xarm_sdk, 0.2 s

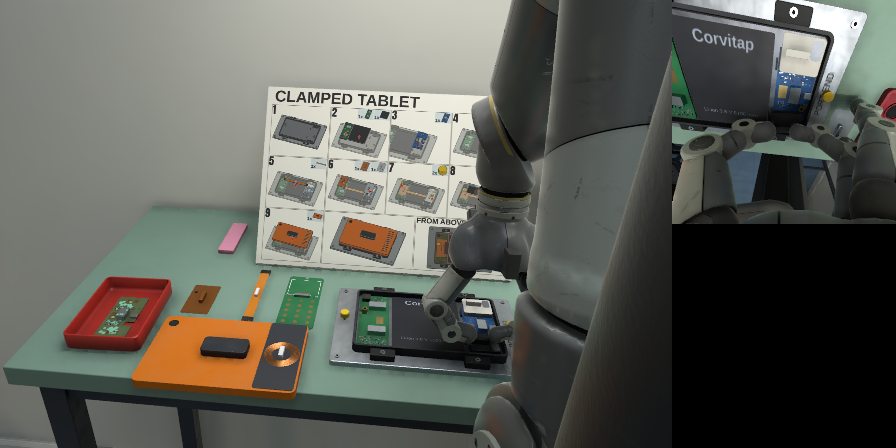R 364 -170 27, -10 5 -99, -36 -93 -1, 15, tips 0 -22 156, 30 94 177, 0 17 158, -30 94 176. Base. Camera -76 219 476, 82 -33 -46, -37 -93 2
arm.set_servo_cartesian([364.2, -169.9, 26.9, -179.6, 6.5, -21.2])
arm.set_gripper_position(86)
arm.move_thumb(0.0, -22.1, 156.4)
arm.move_index(30.3, 94.5, 176.5)
arm.move_middle(0.0, 16.6, 157.7)
arm.move_ring(-30.3, 94.3, 176.1)
base.move(0.0, 0.0, 0.0)

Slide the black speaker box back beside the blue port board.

arm.set_servo_cartesian([364.2, -169.9, 27.8, -179.7, 6.9, -21.3])
arm.set_gripper_position(0)
arm.move_thumb(0.0, -15.8, 155.0)
arm.move_index(30.3, 94.4, 176.6)
arm.move_middle(0.0, 7.5, 156.7)
arm.move_ring(-30.3, 94.4, 176.0)
base.move(0.1, 0.0, 0.0)
